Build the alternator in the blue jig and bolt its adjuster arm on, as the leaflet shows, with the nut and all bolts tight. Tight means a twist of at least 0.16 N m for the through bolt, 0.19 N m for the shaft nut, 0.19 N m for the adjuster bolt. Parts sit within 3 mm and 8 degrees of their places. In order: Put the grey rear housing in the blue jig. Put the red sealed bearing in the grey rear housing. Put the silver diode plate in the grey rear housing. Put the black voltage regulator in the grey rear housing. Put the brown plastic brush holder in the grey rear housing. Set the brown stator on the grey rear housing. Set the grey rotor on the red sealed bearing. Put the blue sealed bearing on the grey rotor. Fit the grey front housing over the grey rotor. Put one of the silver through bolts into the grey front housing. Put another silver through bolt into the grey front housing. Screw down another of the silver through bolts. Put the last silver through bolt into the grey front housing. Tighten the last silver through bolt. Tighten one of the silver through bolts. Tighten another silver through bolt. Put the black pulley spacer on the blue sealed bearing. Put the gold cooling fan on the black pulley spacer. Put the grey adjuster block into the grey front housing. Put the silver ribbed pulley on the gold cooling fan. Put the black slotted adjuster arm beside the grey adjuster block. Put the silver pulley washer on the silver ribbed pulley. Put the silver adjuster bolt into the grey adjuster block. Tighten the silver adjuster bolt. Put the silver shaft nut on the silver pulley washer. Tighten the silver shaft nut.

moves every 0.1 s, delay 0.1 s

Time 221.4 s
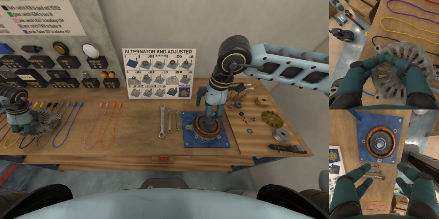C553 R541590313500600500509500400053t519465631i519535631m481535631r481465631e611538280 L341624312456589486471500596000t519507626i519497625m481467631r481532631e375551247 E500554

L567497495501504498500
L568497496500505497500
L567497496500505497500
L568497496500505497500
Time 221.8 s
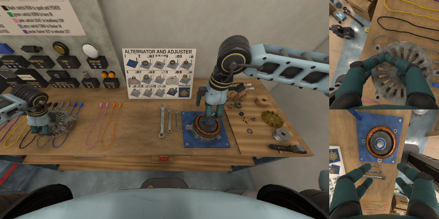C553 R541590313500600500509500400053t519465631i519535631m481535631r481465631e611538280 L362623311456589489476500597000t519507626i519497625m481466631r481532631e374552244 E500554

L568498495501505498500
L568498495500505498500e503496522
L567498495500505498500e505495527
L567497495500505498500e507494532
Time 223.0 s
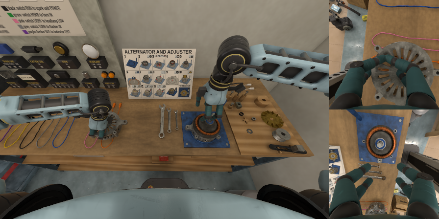C554 R540590313500600500509500400053t519465631i519535631m481535631r481465631e610538280 L427623308459591496493501600000t519507626i519497625m481467631r481532631e386549275 E500554

L566498495500505497500
L563499495500505498500
L553501496500504498500e540503531
L541505496500503498500
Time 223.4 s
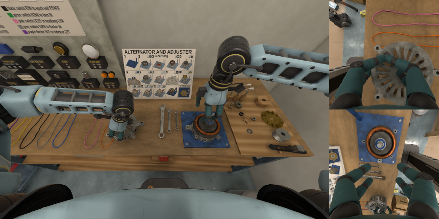C554 R540590312500600500509500400053t519465631i519535631m481535631r481465631e610538280 L448623307460592498499502600000t519507626i519497625m481467631r481532631e399550289 E500554

L526510497
L514514498
L506513498
L502510499
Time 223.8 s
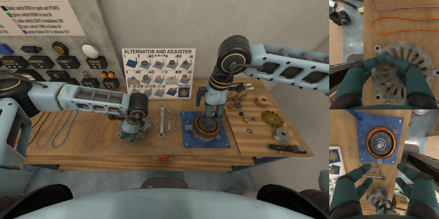C554 R540590312500600500509500400053t519465631i519535631m481535631r481465631e610538280 L458626306461592498502502600000t519507626i519497625m481467631r481532631e408552295 E500554

hold
L500501499
hold
hold
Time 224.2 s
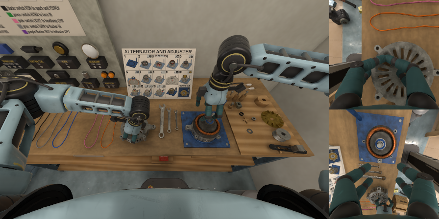C554 R540590312500600500509500400053t519465631i519535631m481535631r481465631e610538280 L459629306461592498502503600000t519507626i519497625m481467631r481532631e409553295 E500554

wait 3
L500497499
hold
hold
L500499499
L500500499
L500503499
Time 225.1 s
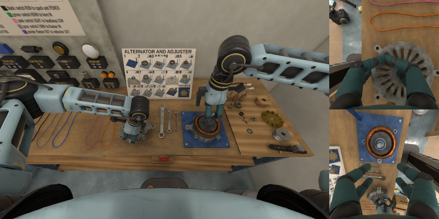C554 R540590312500600500509500400053t519465631i519535631m481535631r481465631e610538280 L458630306461592498502503600000t519507626i519497625m481467631r481532631e408553295 E500554

L500506499
L500508499
L500508499
L500506499
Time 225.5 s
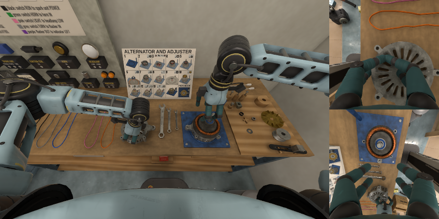C554 R540590312500600500509500400053t519465631i519535631m481535631r481465631e610538280 L458632306461592498502503600000t519507626i519497625m481467631r481532631e409555295 E500554

L500504499
hold
hold
hold
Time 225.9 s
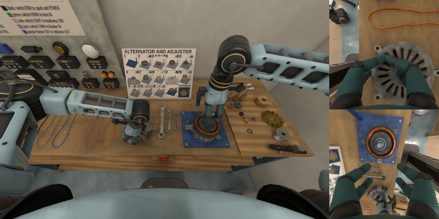C554 R540590312500600500509500400053t519465631i519535631m481535631r481465631e610538280 L458634306461592498502502600000t519507626i519497625m481466631r481532631e409556296 E500554

L501498499
Lt500482489i500527478m500548477r500453477
Lt500493496i500515490m500537486r500464486
Lt500516504i500486504m500513498r500488498
Lt500532505i500464506m500494500r500507500
Lt500532504i500461505m500492500r500510500
Lt500532502i500470503m500491500r500510500
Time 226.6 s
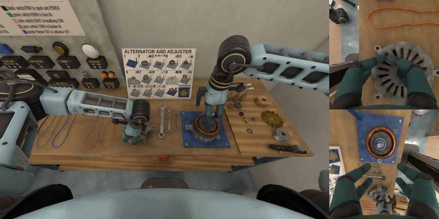C554 R540590312500600500509500400053t519465631i519535631m481535631r481465631e610538280 L458634306461592499502502600011t519516628i519489628m481465631r481534631e409556296 E500554

Lt499523499m500494500
Lt499516499m500498500r500502500
Lr500499500
Lt500495501i500504500m500505500r500495500
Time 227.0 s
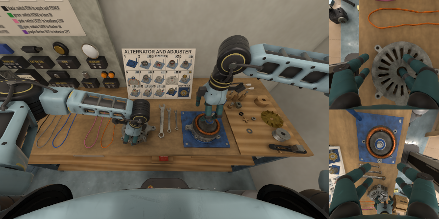C553 R540590313500600500509500400053t519465631i519535631m481535631r481465631e610538280 L458633306461592499502501600074t518549630i519460631m481458631r481542631e409556296 E500554

Lt500482501i500516499m500517499r500483499
Lt500471498i500531493m500531494r500469494
Lt500468495i500536489m500537489r500463489
Lt500483498i500520494m500525494r500476494
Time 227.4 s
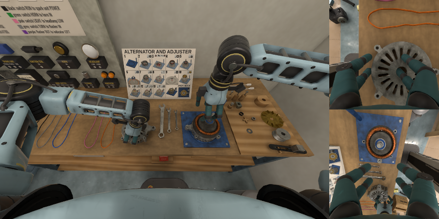C553 R540590313500600500509500400053t519465631i519535631m481535631r481465631e610538280 L458633306461592500502501600039t518533630i519478629m481465631r481534631e409556296 E500554

Lt500501501i500498501m500516497r500486497
Lt500520504i500468507m500493500r500507500
Lt500520502i500467506m500491500r500510500
Lt500520501m500490500r500510500
